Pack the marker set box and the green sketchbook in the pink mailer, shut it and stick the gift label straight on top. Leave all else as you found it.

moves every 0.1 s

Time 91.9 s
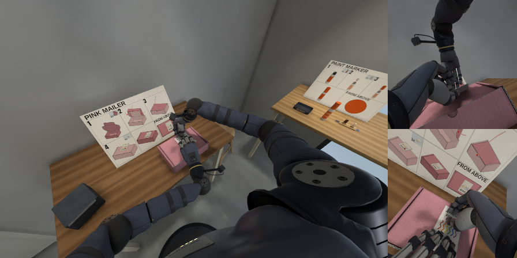C547 R480639364499595470434522572010t515534624i521559625m504559625r488560622l473562610e572593332 L494636353480547586527587458023t515474624i521436625m504436625r487436621l472434609e443620260

R500517499e501503498
R501510500 Lt501501500
R502507499 Lt501499500
Rm500504501 Lt500497500
Rm500504502r499504502 L501500500t500497500
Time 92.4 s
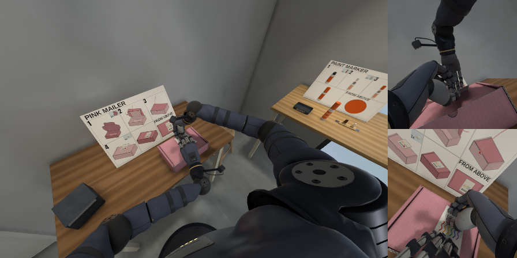C547 R479642365498596471434521572009t515534624i521559625m504557624r488557620l473562610e572594332 L494636353480547586527587458024t515475624i521436625m504436625r487435621l472433609e443620260

Rm499505502 L502500499t500497501
Rm499505503r499505503 L502500498t500497501
Rm499506503 L503500498t500497500
Rr499506503 L503500498t500497500
Rm500507503r499506503 L503500498t501497499
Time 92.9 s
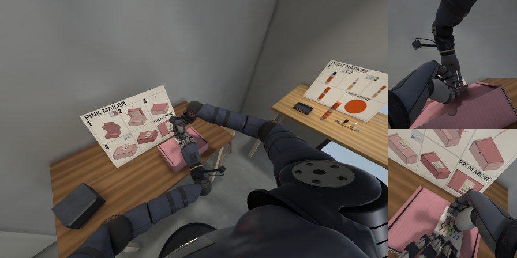C547 R479641365498596471434521572009t515534624i521559625m504557624r488557620l473562610e572594332 L495636352480547586527587458021t514472625i521436625m504436625r487435621l472433609e443620260

Rr499507504
Rm500508504 L502499498
Rr499508504
Rm500508504r499509503
L502500499
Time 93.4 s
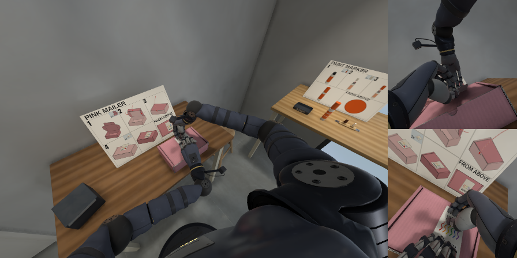C547 R479641365498596471434521573010t515534624i521559625m504558625r488558621l473562610e572594332 L495636352480547586527587458020t514471624i521436625m504436625r487435621l472433609e443620260

Rr499510503 L502500499t502498500
Rm499508503
Rm499509504r499510503 L502500499t502499500
Rr499510503
Rr499511503
